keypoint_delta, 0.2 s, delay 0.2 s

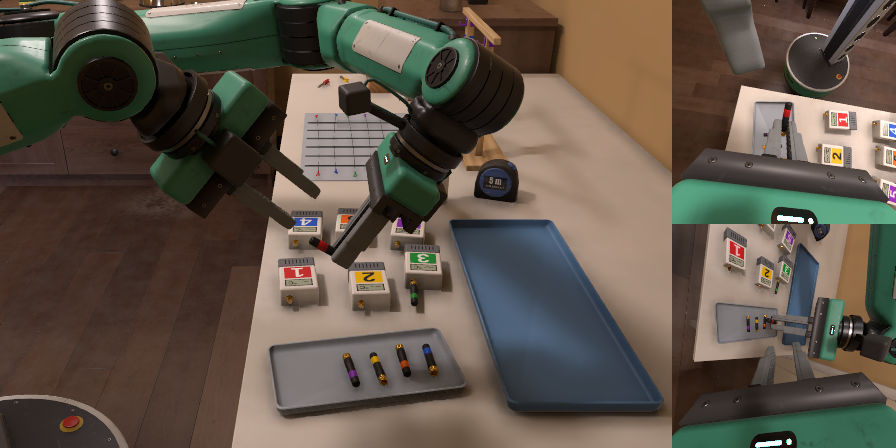R -38 271 567, 62 71 34, 62 -71 33, 26. L 11 350 614, -56 83 -1, -2 0 100, 9. Camera 506, 0 46 89, 100 0 0

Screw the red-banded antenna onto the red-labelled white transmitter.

R504500515498500503498500504 L513486537472468413490468434
